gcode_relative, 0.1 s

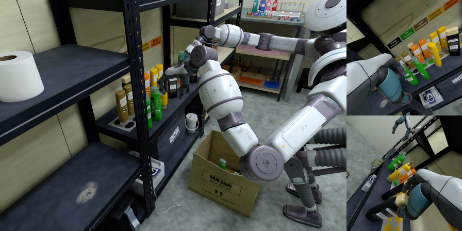R 928 -85 794, 36 12 -93, 18 96 20, 52, tips 21 20 153, 30 92 155, 6 92 154. L 782 379 845, 15 0 -99, -99 1 -15, 60, tips 21 -17 153, 30 -98 154, 6 -98 154. Base. Camera 350 1212 1339, 38 -74 -55, -89 -46 0

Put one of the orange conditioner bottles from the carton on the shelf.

T1 G91 G1 X-2.2 Y0.5 Z4.9 A0.0 B0.0 C-0.5 S52.7
T2 G91 G1 X0.0 Y0.0 Z0.0 A0.0 B0.0 C0.0 S60.4
